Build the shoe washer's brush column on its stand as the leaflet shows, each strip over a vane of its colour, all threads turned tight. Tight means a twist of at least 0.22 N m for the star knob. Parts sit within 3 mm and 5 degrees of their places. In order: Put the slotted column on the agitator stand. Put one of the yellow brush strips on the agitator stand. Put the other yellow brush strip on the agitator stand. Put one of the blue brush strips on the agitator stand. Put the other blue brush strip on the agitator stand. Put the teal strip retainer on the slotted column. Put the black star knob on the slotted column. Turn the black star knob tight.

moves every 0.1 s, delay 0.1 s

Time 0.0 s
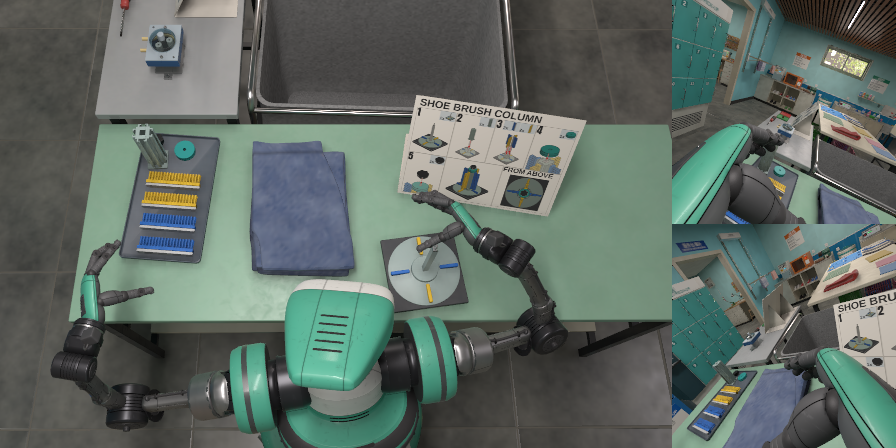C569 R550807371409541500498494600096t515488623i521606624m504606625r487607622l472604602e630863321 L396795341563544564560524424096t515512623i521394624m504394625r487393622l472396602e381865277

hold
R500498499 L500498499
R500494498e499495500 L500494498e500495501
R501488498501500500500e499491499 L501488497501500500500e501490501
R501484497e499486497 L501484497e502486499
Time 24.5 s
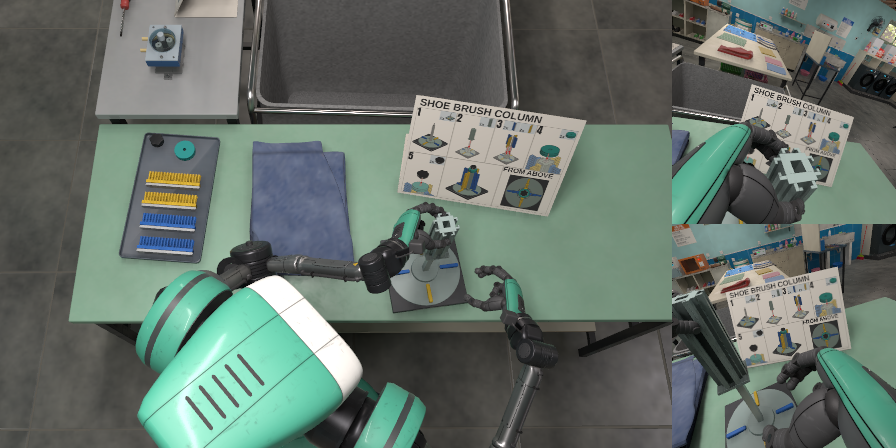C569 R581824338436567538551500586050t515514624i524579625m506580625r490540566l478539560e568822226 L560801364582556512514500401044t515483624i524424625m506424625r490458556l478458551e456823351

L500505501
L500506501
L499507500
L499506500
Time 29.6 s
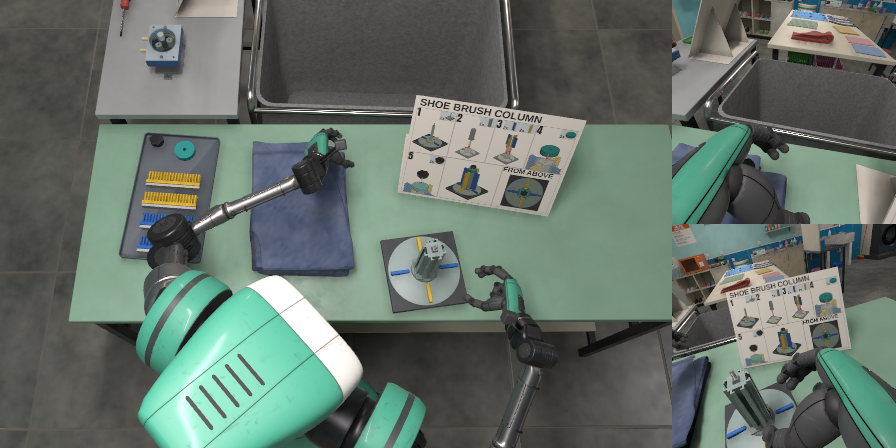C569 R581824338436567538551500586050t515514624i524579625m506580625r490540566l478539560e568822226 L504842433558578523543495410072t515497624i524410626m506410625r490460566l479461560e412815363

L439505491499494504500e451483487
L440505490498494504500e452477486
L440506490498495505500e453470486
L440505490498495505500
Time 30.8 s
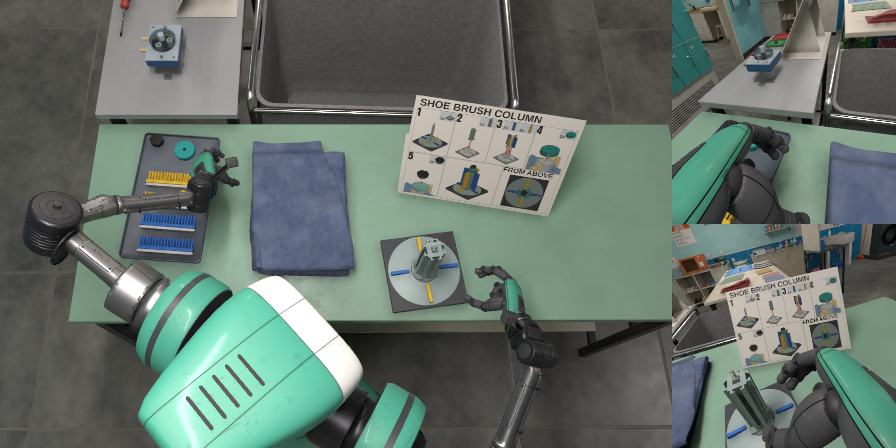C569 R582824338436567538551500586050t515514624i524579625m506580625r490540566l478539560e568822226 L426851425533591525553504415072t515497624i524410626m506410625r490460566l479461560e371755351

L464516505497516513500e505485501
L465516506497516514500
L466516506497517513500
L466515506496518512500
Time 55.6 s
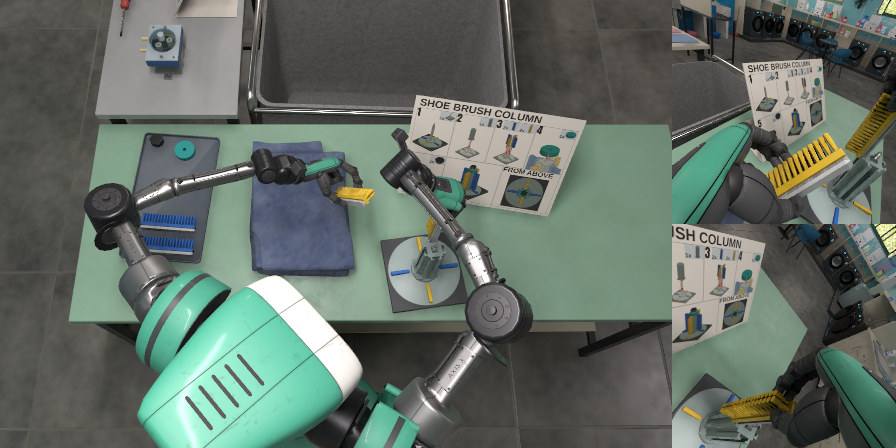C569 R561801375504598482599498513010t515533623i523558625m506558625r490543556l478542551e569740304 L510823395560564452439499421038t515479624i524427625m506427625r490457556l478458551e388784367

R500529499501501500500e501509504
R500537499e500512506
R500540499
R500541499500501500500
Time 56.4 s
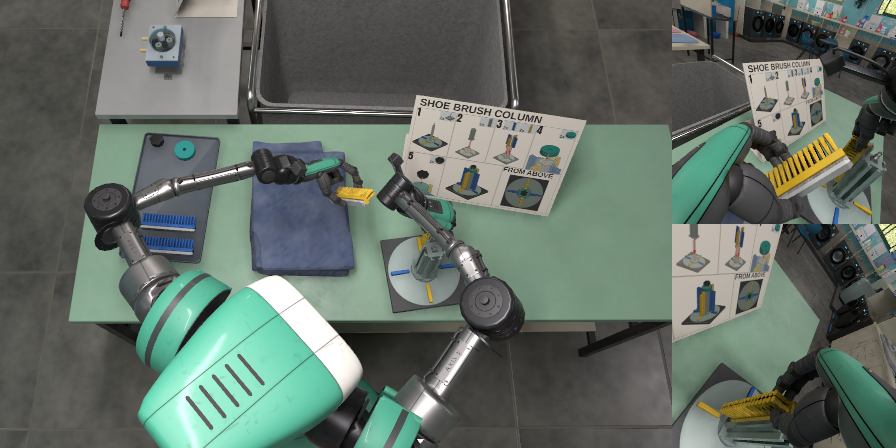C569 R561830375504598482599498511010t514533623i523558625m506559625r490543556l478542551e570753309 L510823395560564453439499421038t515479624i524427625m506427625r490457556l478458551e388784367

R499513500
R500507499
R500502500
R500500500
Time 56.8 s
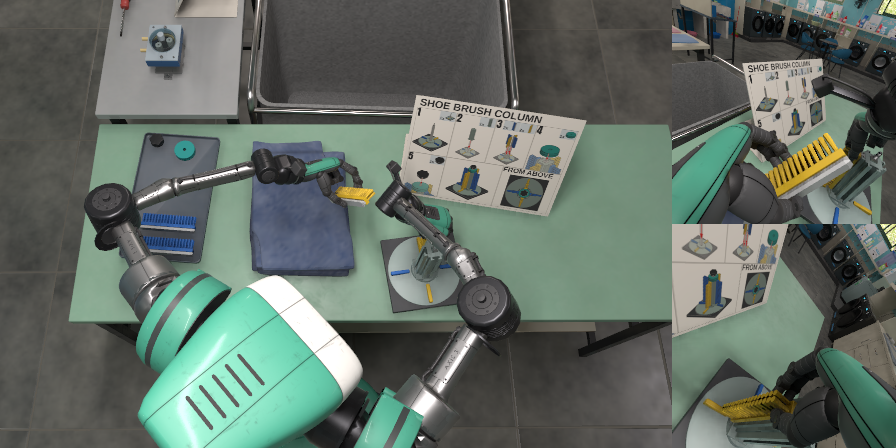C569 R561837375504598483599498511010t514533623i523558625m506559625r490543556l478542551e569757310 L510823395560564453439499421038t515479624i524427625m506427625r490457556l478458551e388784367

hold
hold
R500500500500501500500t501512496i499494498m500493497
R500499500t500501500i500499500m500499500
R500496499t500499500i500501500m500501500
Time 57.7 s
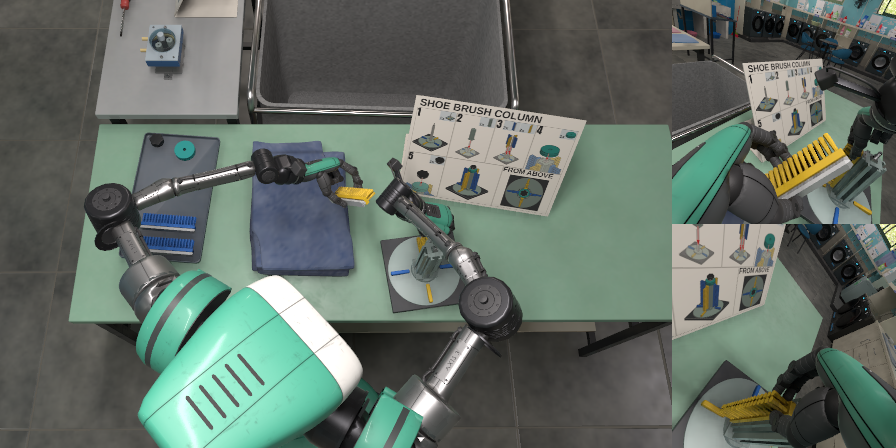C569 R561832375504598483599498511015t514531624i524561625m506562625r490543556l478542551e570755309 L510823395560564452439499421038t515479624i524427625m506427625r490457556l478458551e388784367

R495477500503491503500t501486500i500514500m500514500r500499504l500499503
R493479500505484506500t501486500i500516500m500515500r500498507l501498506
R490482501506478508500l500499503
R488486501508474509500t500495501m500505500r500500504e522492473
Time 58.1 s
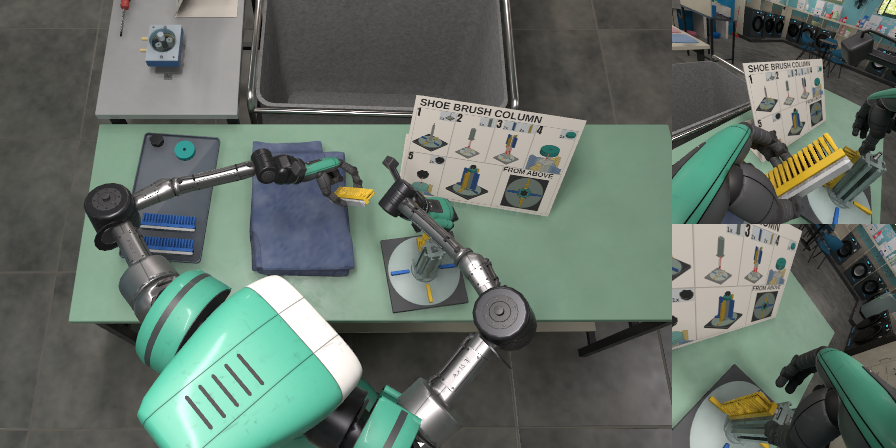C569 R558823375500599488596503529044t515517624i524576625m506576625r490541561l478540555e574750304 L510823395560564452439499421038t515479624i524427625m506427625r490457556l478458551e388784367

R486487501510471510500r500500502l501499503e522494471
R486488501510470510500r500500502e524500468
R486488501511470509500e522505469
R486489501513470508500r500500502e521506467
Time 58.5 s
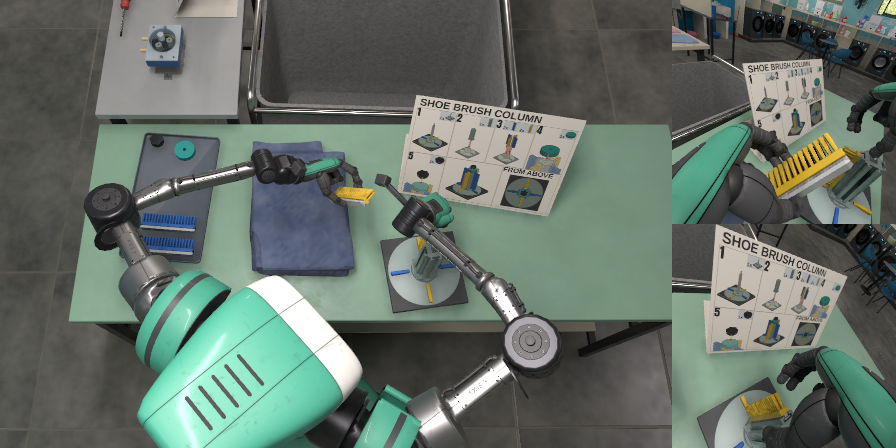C569 R552818376489599499574508567050t515514625i524579625m506579625r490541565l479539558e584748291 L510823395560564453439499421038t515479624i524427625m506427625r490457556l478458551e388784367

R486488502514470507500r500499501l500500501
R486488502514470506500
R486489501515471505500
R487489502516471504500
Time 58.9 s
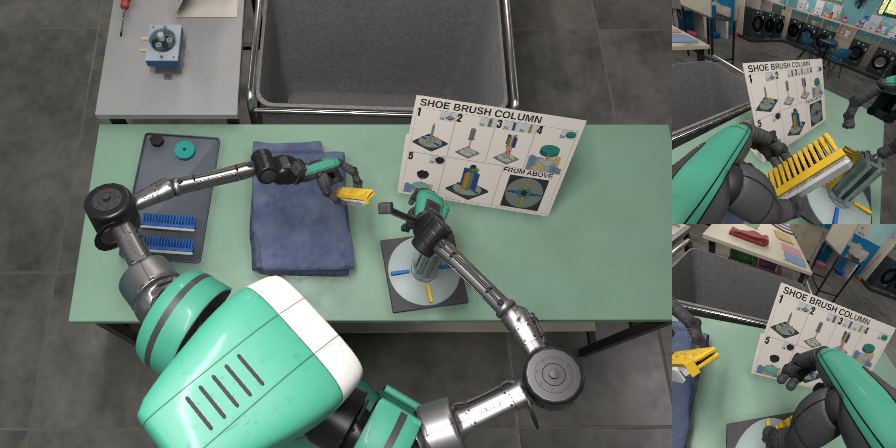C569 R545813378478597511537498593050t515514625i524579625m506579625r490540566l479539559e591751279 L510823395560564452439499421038t515479624i524427625m506427625r490457556l478458551e388784367

R487489502517472504500e508510481
R487489502518472503500
R487490501518473502500
R488490502518475501500
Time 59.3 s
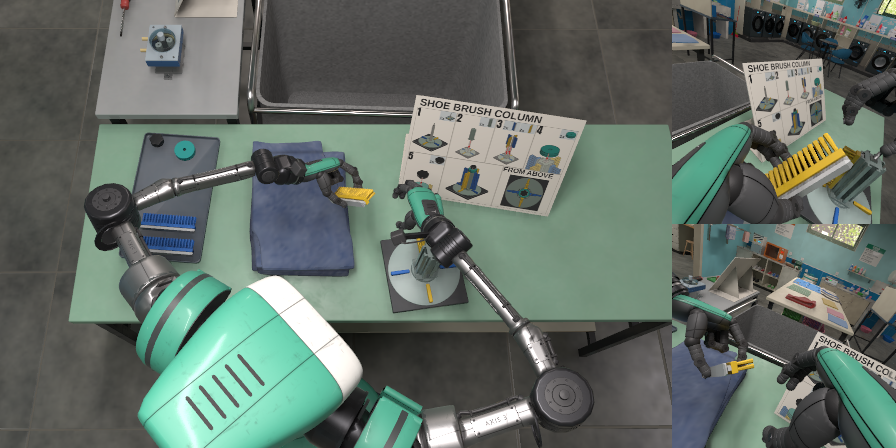C569 R538808379466591524492472596050t515514625i524579625m506579625r490540566l479539559e595756270 L510823395560564452439499421038t515479624i524427625m506427625r490457556l478458551e388784367

R490491503517478500500e505531495
R490492503517479499500e504550497
R489492503518478499500
R489492502519478499500
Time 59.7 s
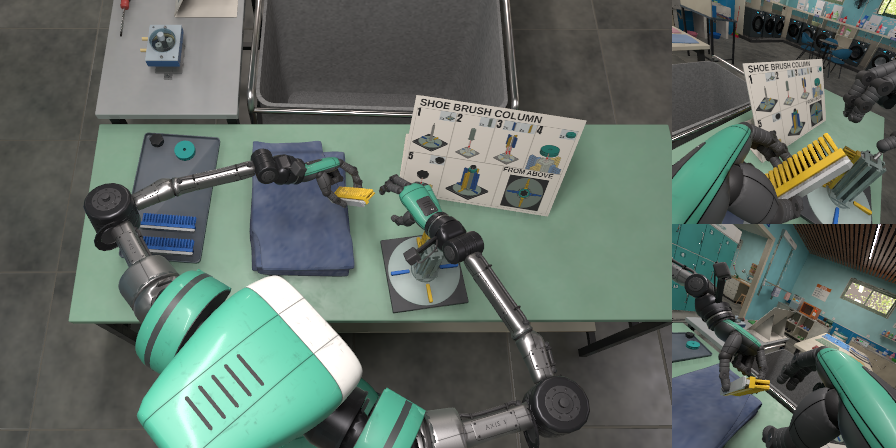C569 R533803380458584533461450577050t515514625i524579625m506579625r490540566l479539559e596773269 L510823395560564453439499421038t515479624i524427625m506427625r490457556l478458551e388784367

R489491502519480499500
R491493502516483499500
R493496501511488499500
R495498500506493499500
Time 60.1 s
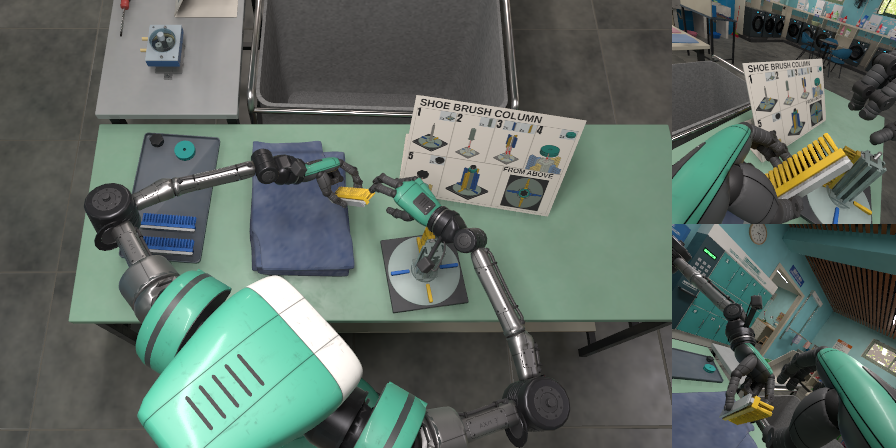C569 R529800381451577540445437554050t515514625i524579625m506579625r490540566l479539559e594785271 L510823395560564453439499421038t515479624i524427625m506427625r490457556l478458551e388784367

R498499500
hold
hold
R498503501t500503500i500498501m500498500
R496507503t500508500i500493501m500492500
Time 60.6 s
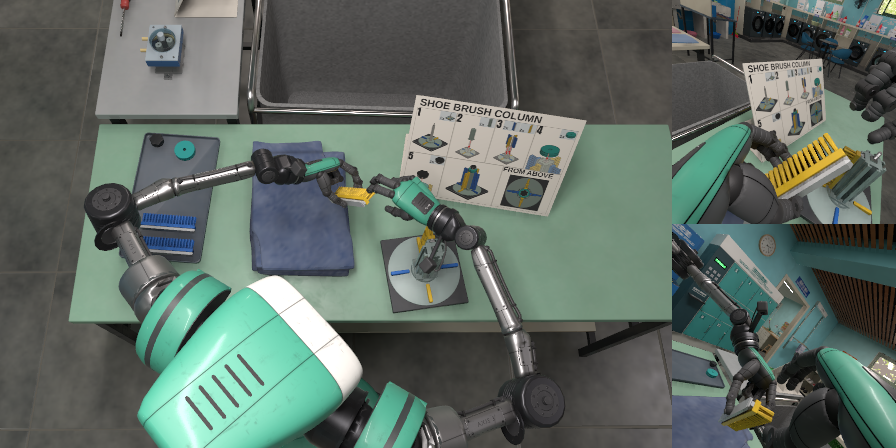C569 R528800381450576540442435550050t515514625i524579625m506579625r490540566l479539559e593788273 L510823395560564453439499421038t515479624i524427625m506427625r490457556l478458551e388784367

R494511506501500500500t500512500i500488500m500488500
R493513507t500512500i500487500m500488500
R492514507501500501500t500512500i500486500m500488500
R492513506t500512500i500491500m500489500e496506507
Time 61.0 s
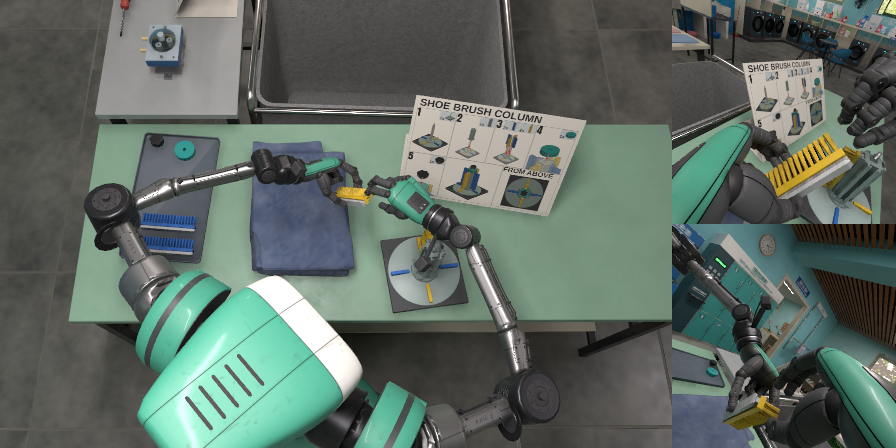C569 R526804384449576541442435549029t515524625i524568626m506568626r490540566l479539559e591791275 L510823395560564453439499421038t515479624i524427625m506427625r490457556l478458551e388784367

R492512506t500505500i500493500m500494500e496504507
R493510506t500505499i500497499m500496499e496504507
R494509505t501504498i499495498
R495508503t501511496i499494498m500496498r500500497l500501498
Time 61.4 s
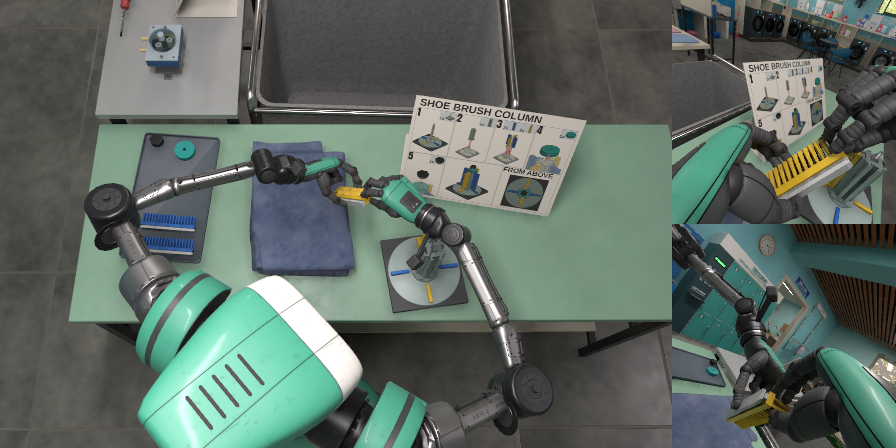C569 R522810387449575541443434549012t515532625i524560626m506559625r490540566l479539559e589793278 L510823395560565453439499421038t515479624i523427625m506427625r490457556l478458551e388784367

Rt502516494i499492497m499494497l501500497
Rt502521493i498490497m499492496r500500497
R499501500t502523491i498488495m499490495r500500497l501501497
Rt502524491i498487495m499489495r500500497l501500497
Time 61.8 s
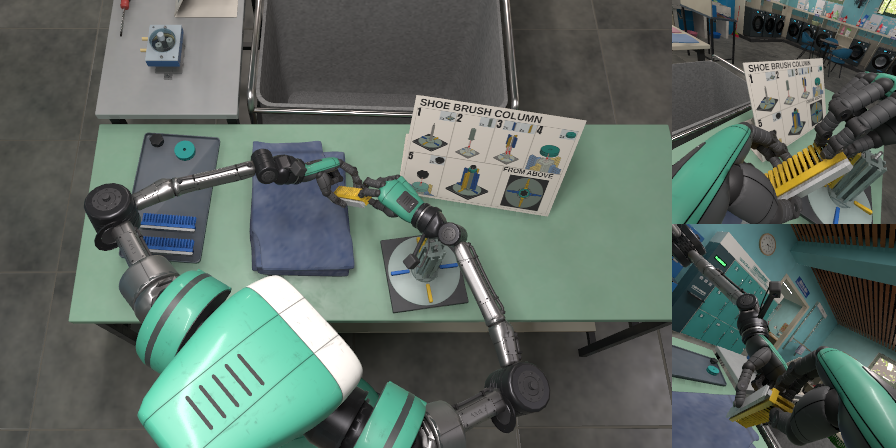C569 R521811387449575541443434549010t515534624i524559625m506559625r490540563l479539557e589794279 L510823395560565453439499421038t514479624i523427625m506427625r490457556l478458551e388784367

hold
Rr500500497l500500498
Rt502523491l500500498
hold
Rt502522492i498489496m500491496r500501498l500501498
hold
Lt504479495i499510498m499510497
Rt501521492r499501499l500501499 Lt501493499i500503499m500504499
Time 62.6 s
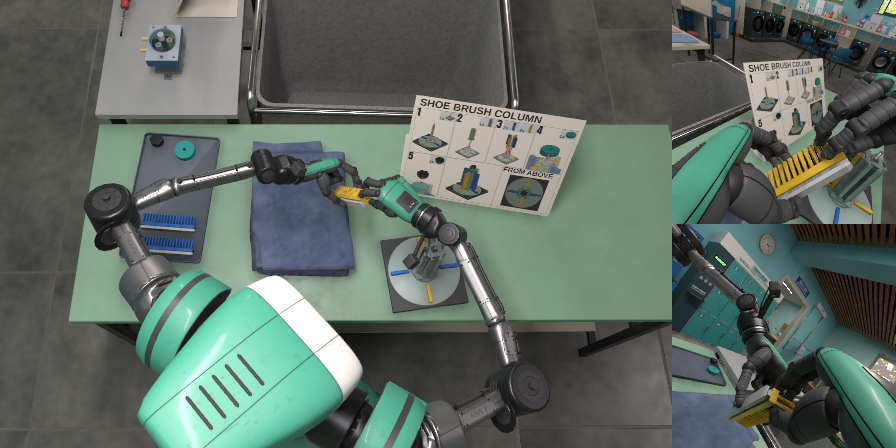C569 R521811387449575541443434549009t515534624i524558625m506558625r490540557l479540552e589794279 L510823395560565453439499421038t514479624i523427625m506427625r490457556l478458551e388784367

Rt501520492 Lt500501500i500499500m500499500
Rm500492496r499502499 L501499499501501499500t500501500
Rt501520493l500501500 L500499500t500501500i500498500m500498500
Rt501517494i498491497m500493497 L498498502500500500500t501501500i500497500m500498500
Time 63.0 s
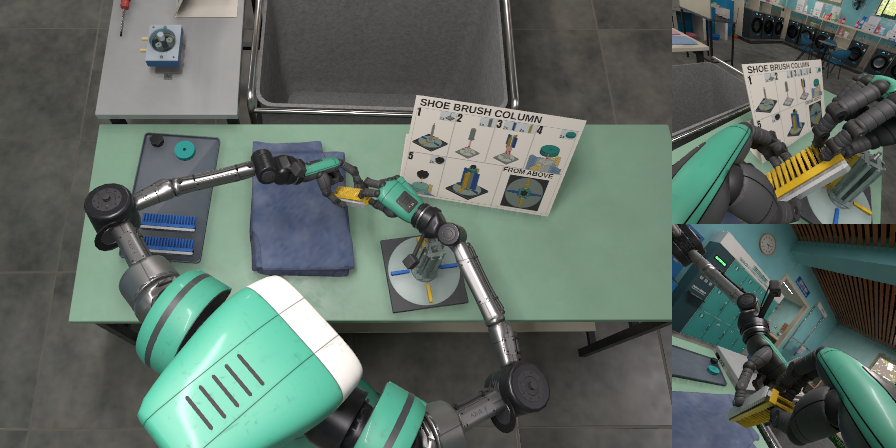C569 R521811387449575541443434549010t515534624i524558625m506559625r490542556l478541551e589794279 L510823395560564453438500421042t513482624i523426625m506425625r490457556l478458551e388784367

Rt501514495i498492497m500493497r500501499 L495495503499499501500t501506500i500494500m500494500r500501501l500501501
R502497499 L491492506t502510500i500492500m500491500r500501502
R503494497t502514496 L487490508t501507500m500494500r500502506l500501504
R506491494498502500500t502515496 L481491509500499502500t501503500r500501504l501503505
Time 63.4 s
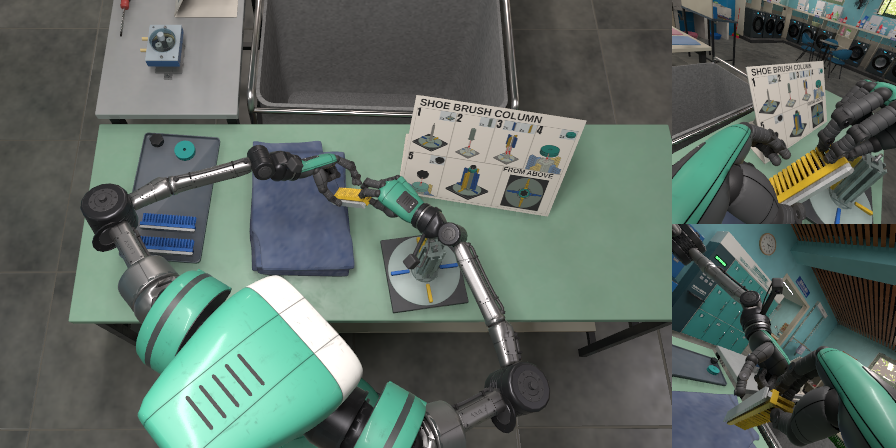C569 R522810387449575541443434549010t514533624i524558625m507559625r490543556l478542551e589794278 L507819397560565453439499421058t515490625i523418625m506417625r490458558l478459552e386783366

R509489491495505501500t502517495 L473495507501499504500l501501506
R513488488491511502500m499492496 L465503505502497506500r500502503
R514487486487515503500t503518494 L459510502502496509500r500502503l500499503
R514488486485518503500t503519493i498491497m499491496 L458514500502496510500r500501503l500500502
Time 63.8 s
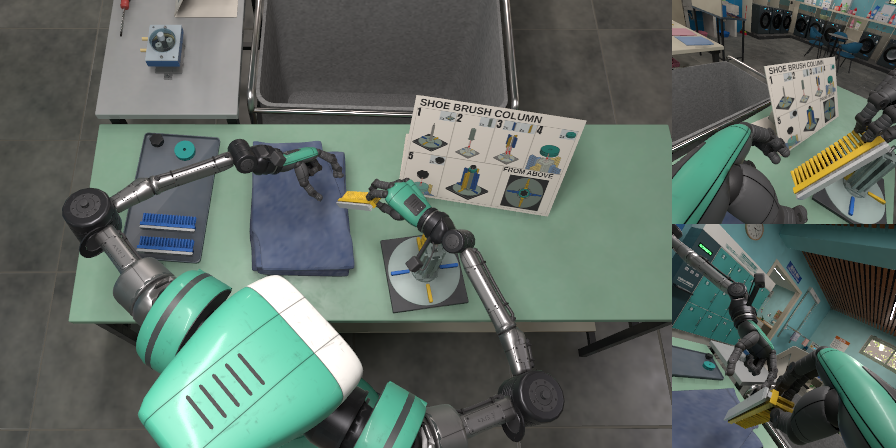C569 R527806382453579539453440565010t514534624i524558625m507559625r490543556l478542551e594783272 L492821400556571457443495418058t515490625i523417625m506417625r490461563l478460558e378777360

R513491487485519503500t503521492i498490496m499490495e510443484 L459516499502496510500r500500502
R513492488485519503500i498489496e504440488 L461517499502496509500
R512492488486517503500 L464516499502496508500r500499502
R511492488487516503500t503521492m499489495 L467515499502496508500
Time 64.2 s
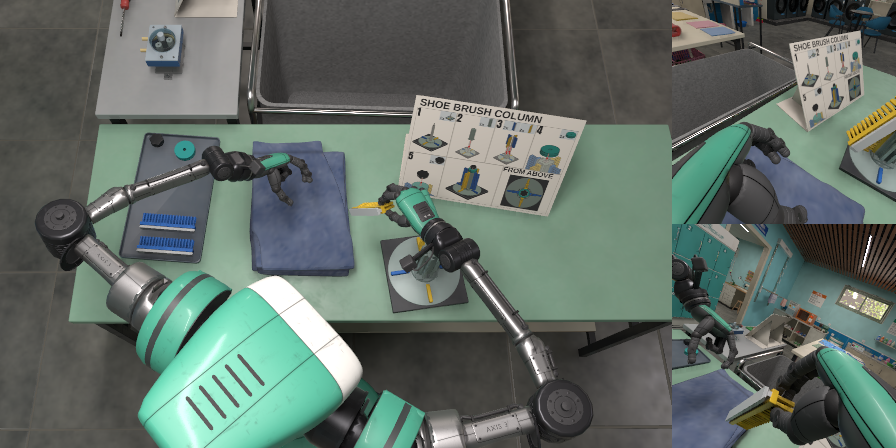C569 R533803377460585534476454586009t514534624i523558625m507559625r490543556l478542551e597760266 L475828400549579463449491415058t515490625i523417625m506417625r490461565l478461559e370770351

R511493488487518502500e499482489 L466515499502496509500
R514492487485523501500 L459518499503495510500
R518490486483527501500 L451521499504494511500
R518490484483529501500 L448523498504494511500e489483475
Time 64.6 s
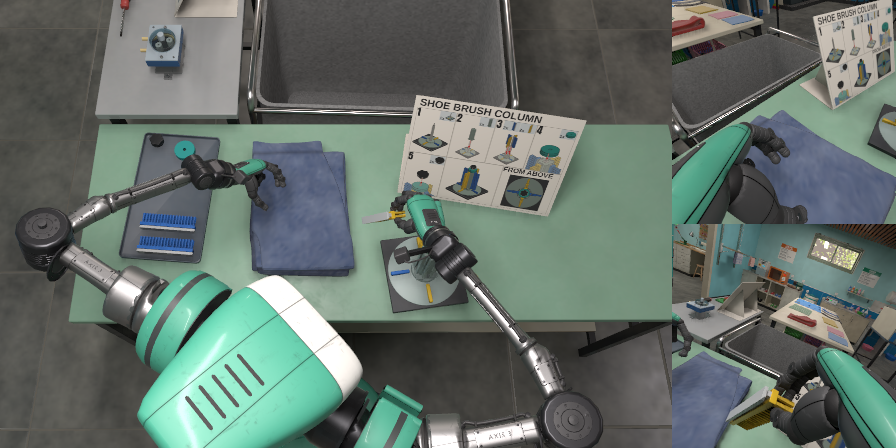C569 R540799371467590527507474596009t514534624i523558625m506559625r490543556l478542551e597754261 L457836399539587470457488410058t515490625i523417625m506417625r490460566l478461559e365762343

R517489484484529500500 L448523498504494511500
R517490484484530499500 L449522498504493511500
R517490485485530499500e493478509 L449522499505493512500
R518491484486530498500e491476512 L449523499505493512500
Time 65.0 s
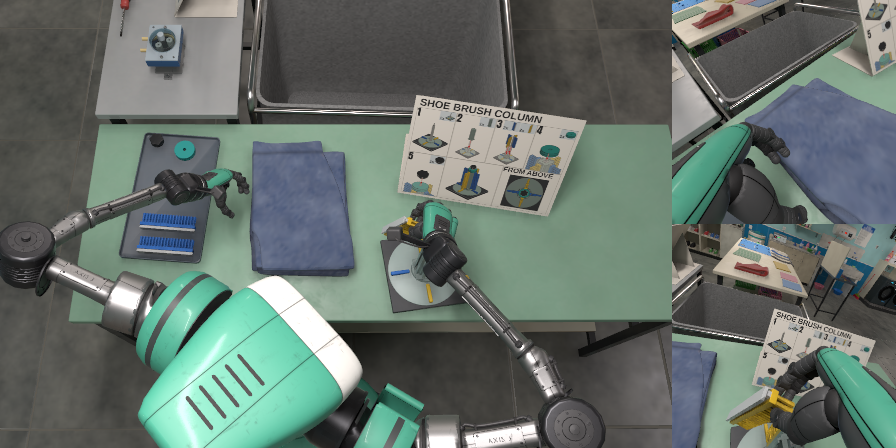C569 R548795364478595520549494587009t514534624i523558625m506559625r490543556l478542551e595748261 L434846399527594479468488406058t515490625i523417625m506417625r490460566l478461559e362755334

R518490484486531497500 L449523499505492511500
R517491484487531496500t504520492m499490495 L448524498505492510500e496497485
R516491484488531496500 L448523499506493510500e495504484
R517491484489531496500e486479517 L449523499507493510500
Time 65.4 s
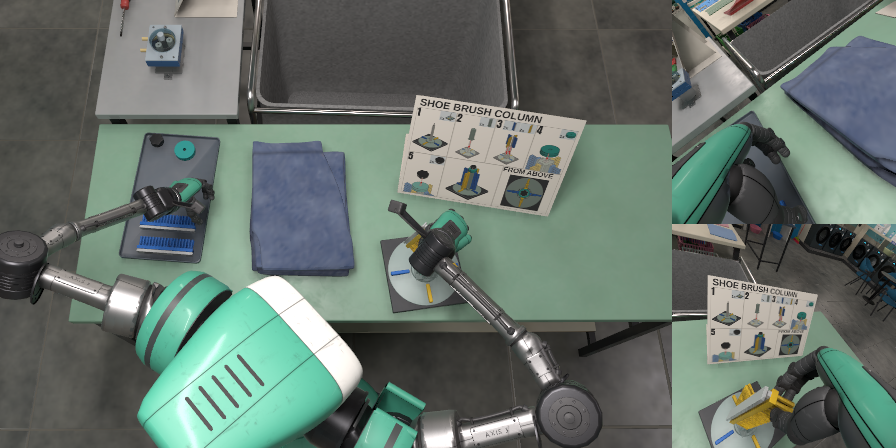C569 R556791356489599511583503556010t515534624i523558625m506559625r490543556l478542551e591740267 L411856399514598489481492402058t515490625i523417625m506417625r490460566l478461559e361753327

R516493486490530495500e485478517 L451522499506492510500
R513499489491526495500t503522491i498488495m500489495e486484519 L456520499505493509500
R510505493493521496500e489491518 L463516499505495508500
R507511498495514497500t503523491 L474511499504496506500
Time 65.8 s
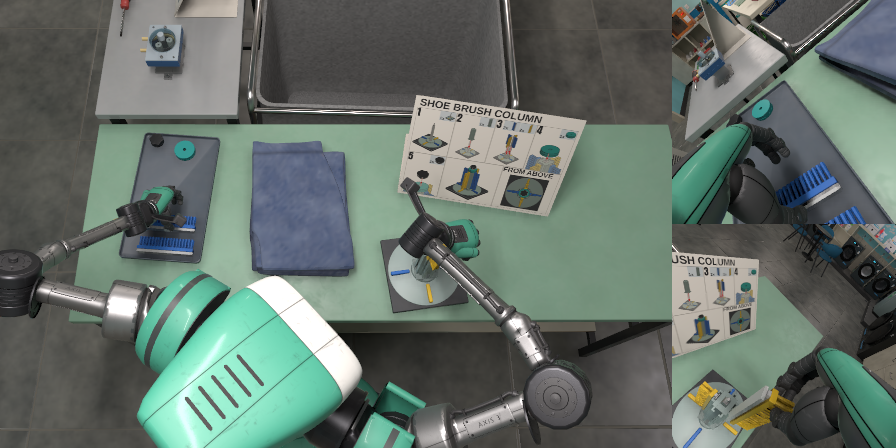C569 R562790351497600504597502524009t515534624i523558625m507559625r490543556l478542551e587734272 L393864398503600497490497401058t515490625i523417625m506417625r490460566l478461559e359757322

R504513501497508498500 L484506500
R502513502498504499500 L493503500501499502500
R500510503
hold
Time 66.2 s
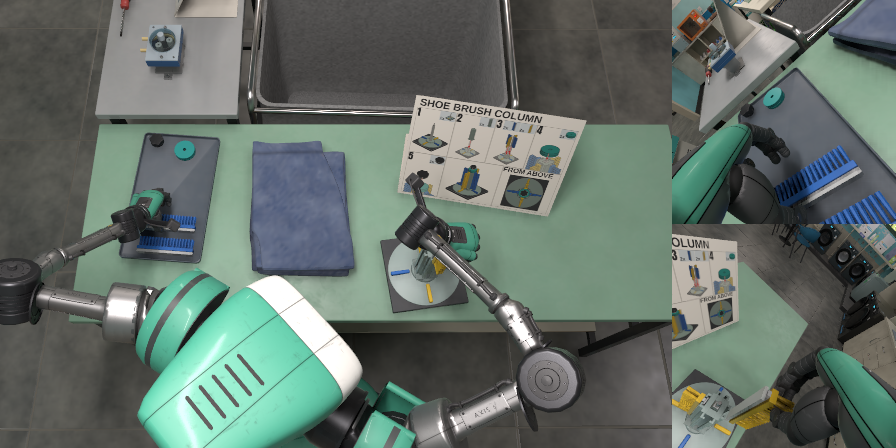C569 R564795352500600500599500513009t515534624i523558625m507559625r490543556l478542551e585734278 L387867398498600500493500400058t515490625i523417625m506417625r490460566l478461559e358760319

hold
hold
hold
R501500500501501500500 L501505501t500499500i500501500m500501500
R502501499502503499500 L502511501t500497500
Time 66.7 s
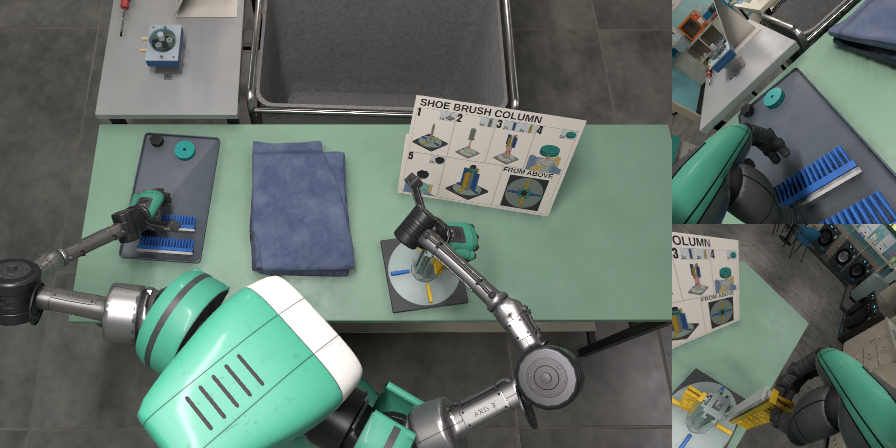C569 R564796352500600501599500512009t515534624i523558625m507559625r490543556l478542551e585734278 L387867398498600500493500400058t515490625i523417625m506417625r490460566l478461559e358761320

R502503499502504499500 L503515501t500490499i500505500m500505499r500500498l501500499
R502504499502503499500t503522492 L502517501499501500500t500498500i500501500m500501500r500500499l501500500
R501504499501502499500 L501514503t500491499i500505499m500505499r500500498l501500499
R501504500 L501509505t500504500i500499500m500499501r500500501l500500501
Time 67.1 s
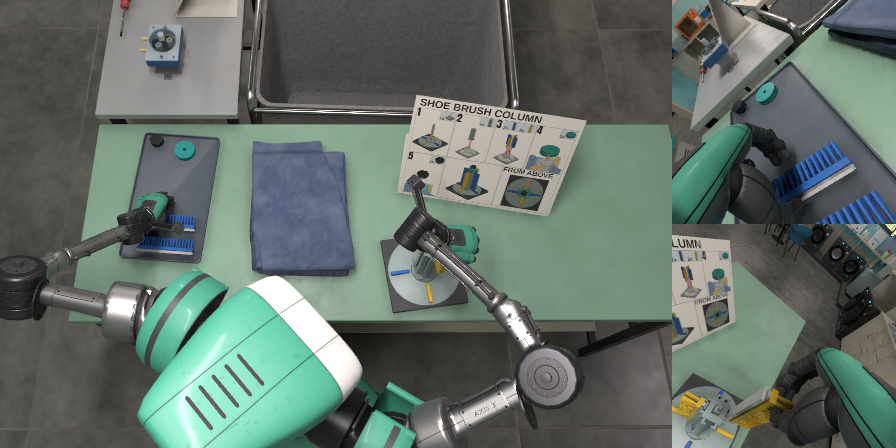C569 R564797352502600503600498508009t515534624i523558625m507559625r490543556l478542551e585735278 L388874399498600499492499400049t515484624i523420625m506420625r490460565l479461559e358765323

L500504506
L500503506
L500503503
L500505498
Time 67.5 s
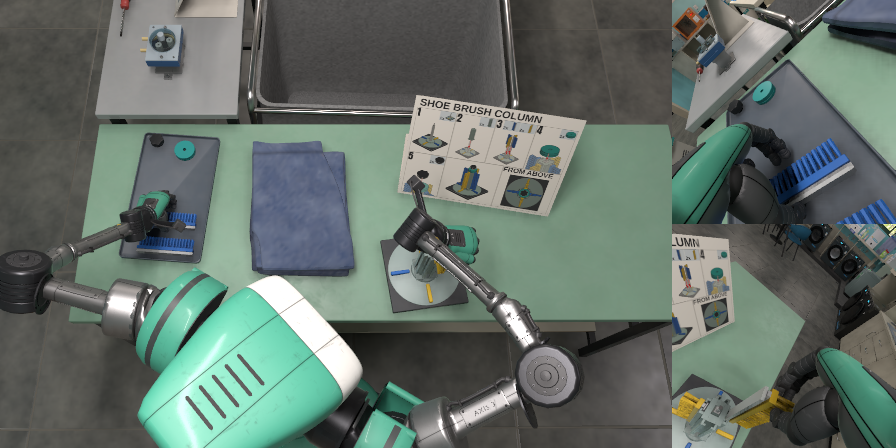C569 R565798352502600503600498508009t515534624i523558625m507559625r490543556l478542551e585735279 L388876401498600499492499400053t515487624i523419625m506419626r490460566l479461560e359766326

L500505497
L500504498
L500502499
hold
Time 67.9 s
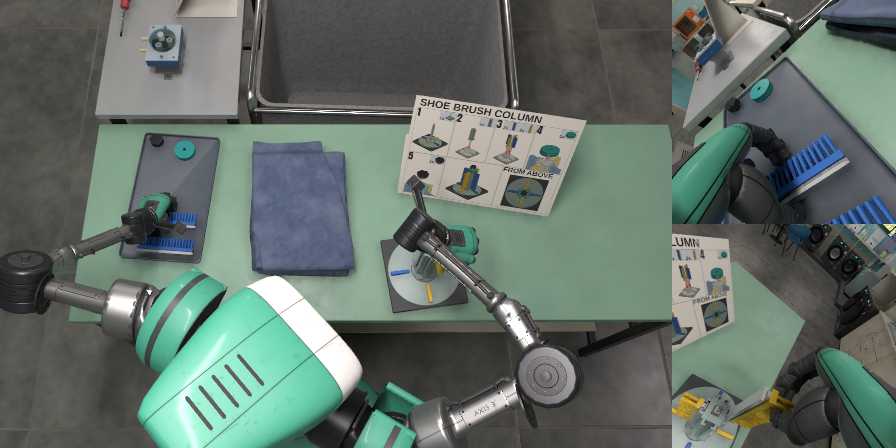C569 R565798352502600503600498508009t515534624i523558625m507559625r490543556l478542551e585735279 L388877400498600499492499400053t515487624i523419625m506419625r490460566l479461560e358768326

Ri499489496 Lm501499500
hold
Lt500496500i500503500m501503500
R499500499 Lt500491500i500508500m500509500
Lt500498500i500502500m500503500
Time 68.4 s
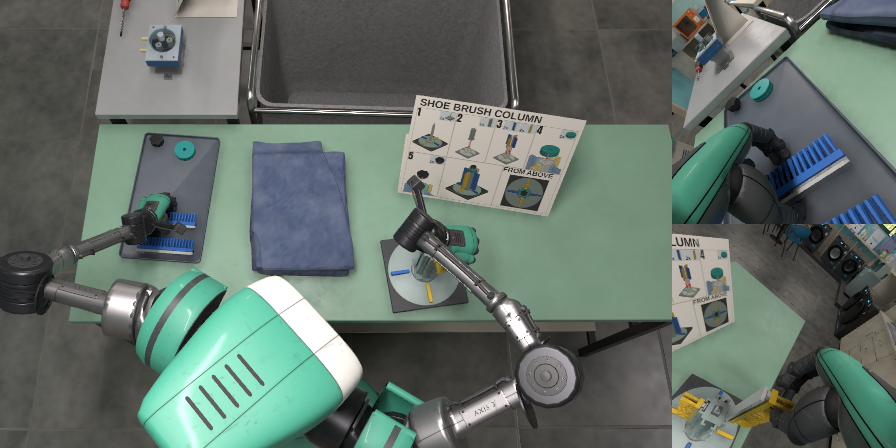C569 R565798352502600503600498508009t515534624i524558625m507559625r490543556l478542551e585735279 L388878400498600499492499400051t515486624i523420625m507420625r490460566l479461560e358768326

R499500500t503521492i498490496m498489495 Lt500491499i500504499m499504499r500500499l500500499
R499502500 L500500500500501500500t501479495i499510498m499509497r500500497l500500497
R499504500 L500500500t503467491i499517497m499515496l501500497
R500505500 L500499500500500500500t503469491i499517497m500516496r500500497
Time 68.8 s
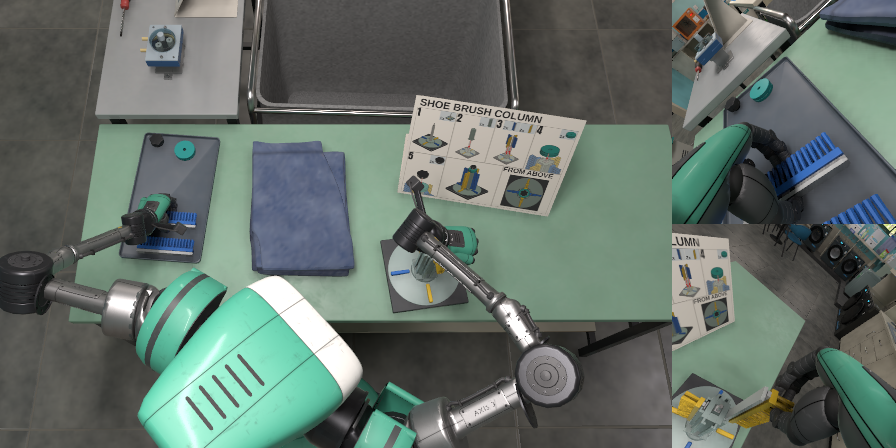C569 R564799352502600503600498508010t515534624i524558625m506559625r490543556l478542551e585735279 L388878400498600499492499400039t515478624i523425625m506425625r490460564l478461558e358768326

R500504500 L500496500500499500500t503469490i499518496m500516495r500500497l501499498
R500503499 L500491500m500516495l501500498
L500483500t503468489i498517496r500500497l500500498
L501477499r500500497l500500498
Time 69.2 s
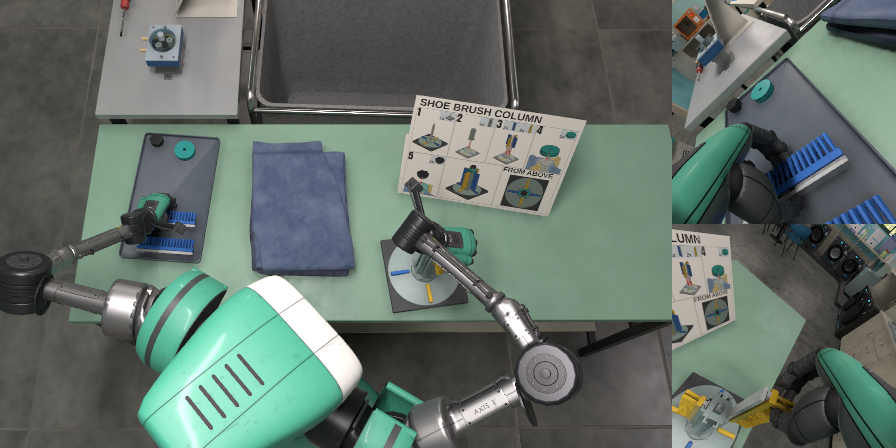C569 R564800352502600503600498508010t515534624i524558625m506559625r490543556l478542551e585736279 L388876400498600499492499400037t515478624i524426625m506426625r490460561l479460555e358766325

L500475499
L500476500r500499497l500499498
L501481500
L501488500t503469490l500499498
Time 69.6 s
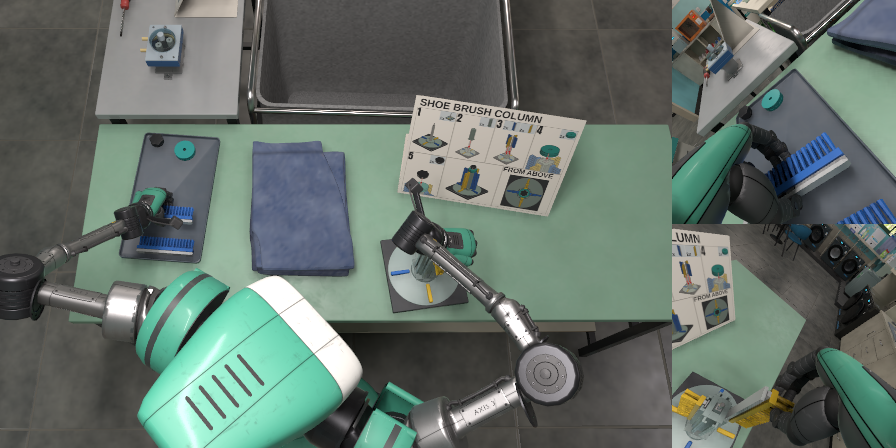C569 R564800352502600503600498508010t515534624i524558625m506559625r490543556l478542551e585736279 L388866400498600499493499400037t515478624i524426625m507426625r490460559l479460553e358760321

L500494500
Lt503470490i498516496r499499499l500499499
R500500500
hold
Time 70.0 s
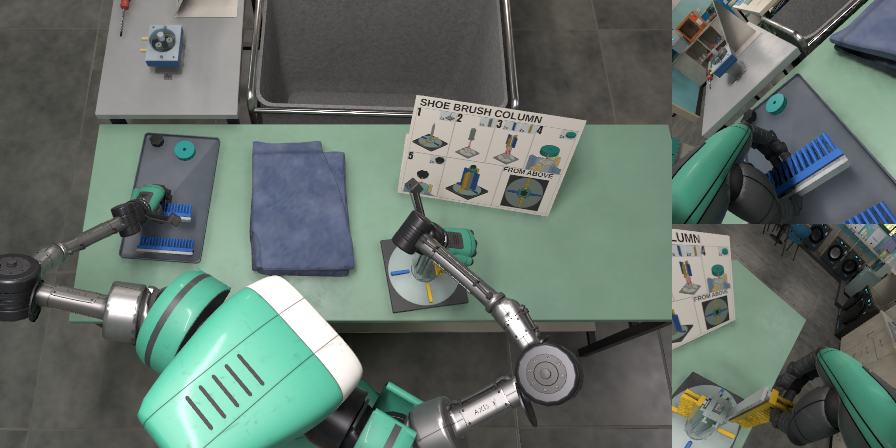C569 R564800352502600503600498508010t515534624i524558625m506559625r490543556l478542551e585736279 L388863400498600499492499400037t515478624i523426625m506426625r490458556l478458551e358757320

R500501500 L501499500i499516497m499515496r500498499
R500508500 L507497500499501498500
R500517500 L514495499498502497500
R500528500e500508508 L525491499497503496500
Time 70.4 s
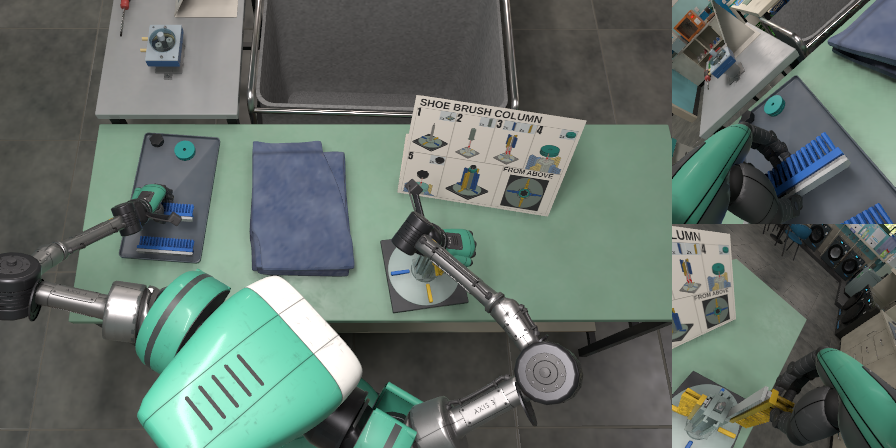C569 R564803352502600503600498508010t515534624i524558625m506559625r490543556l478542551e585737280 L390862400500600498491498400037t515478624i524426625m506426625r490457556l478458551e358757321

R500537501499501500500e500511512 L536487499496505494500t503471491
R501540501e500513513 L546484498495506492500t503472491i498515496m500514495
R501541501 L552482498494507490500t503473492i498515497
R500540500500501500500 L555481497494508489500
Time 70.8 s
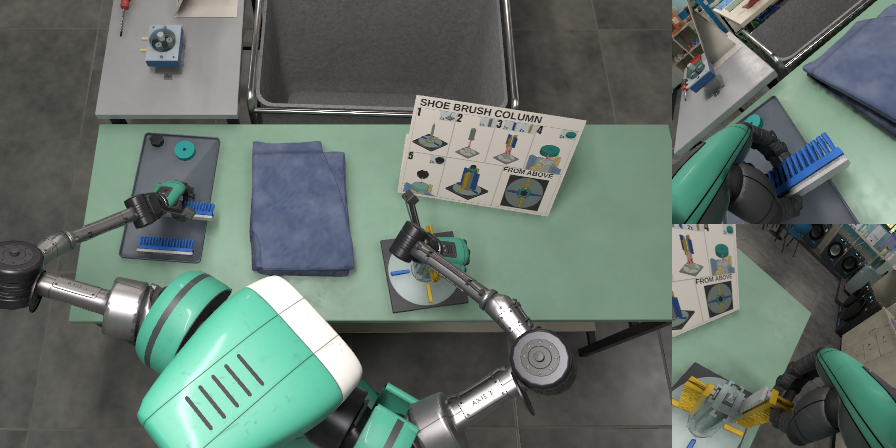C569 R564819352502600502600497507010t515534624i524558625m506559625r490543556l478542551e585741284 L407856399509599492484493402037t515478624i523426625m506426625r490457556l478458551e360754325

R500537500 L555481497494508490500e504504516
R500529500 L554481498494508490500e503510516
R500521500 L554481498494507489500
R500513500i497489496 L555481498495507488500
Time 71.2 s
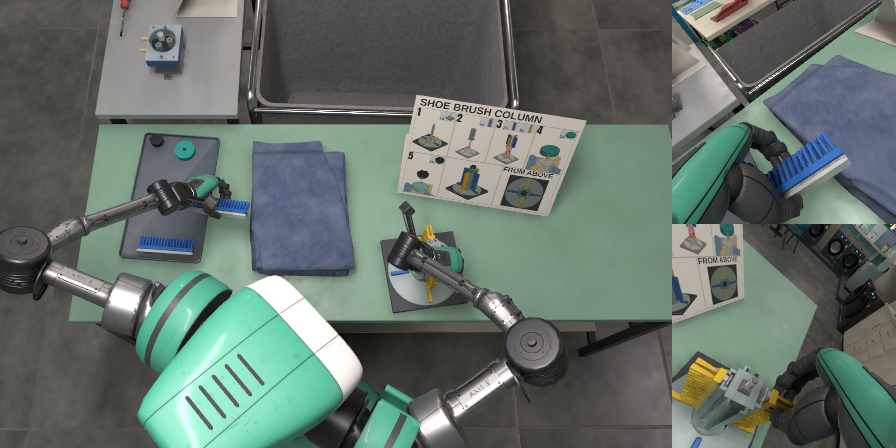C569 R564834352503600502600497506010t515534624i524558625m506559625r490543556l478542551e585749290 L434847398525595480470488405037t515478624i523426625m506426625r490457556l478458551e362756334

R499507499 L555481498496507488500
R500502499 L554481498496507489500
L554481498495507488500
L555481498495507488500
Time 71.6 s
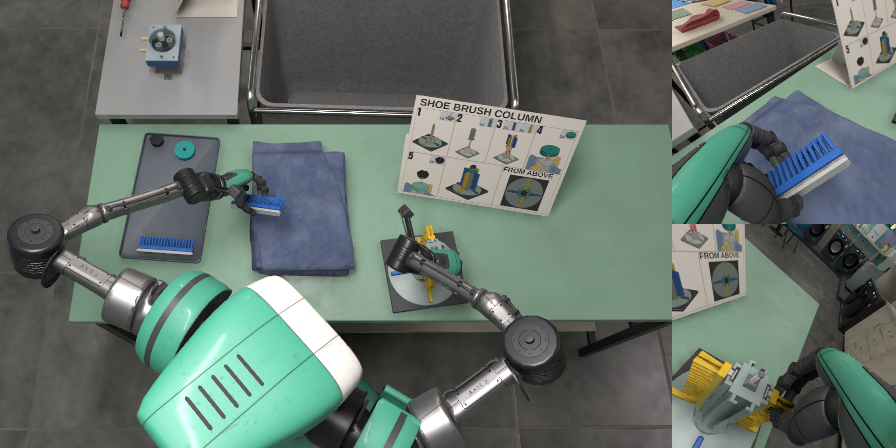C569 R564836352503600502600497506009t515534624i523558625m506559625r490543556l478542551e585750290 L459839397538588470458487410037t515478624i523426625m506426625r490457556l478458551e365764344

L555481498496506488500
L555481498497506488500
L555481498497506487500
L555481497497506487500
